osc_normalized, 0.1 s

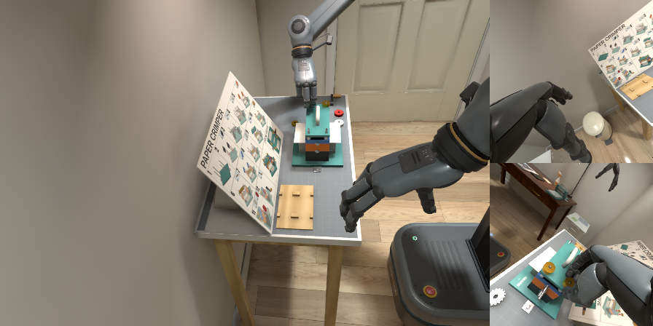R 580 -174 945, -1 6 -100, -3 100 6, 17, tips 16 30 123, 25 63 124, 6 63 124, -13 41 58. L 478 426 1159, 0 0 -100, -100 -1 0, 96, tips 17 13 122, 29 -106 123, 6 -107 125, -18 -107 121. Base. Camera 603 778 1609, 17 -70 -69, -99 -10 -14

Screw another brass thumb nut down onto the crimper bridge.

[-0.003, 0.003, 0.000, -0.037, 0.007, -0.317, 0.96, 0.000, 0.000, 0.000, 0.000, 0.000, 0.000, 0.000, 0.000, 0.000, 0.000, 0.000, 0.000, 0.000, 0.000, 0.000, 0.000, 0.000, 0.000, -1.00, 0.000, 0.000, 0.000, 0.000, 0.000, 0.000, 0.000, 0.000, 0.000, 0.000, 0.000, 0.000, 0.000, 0.000, 0.000]
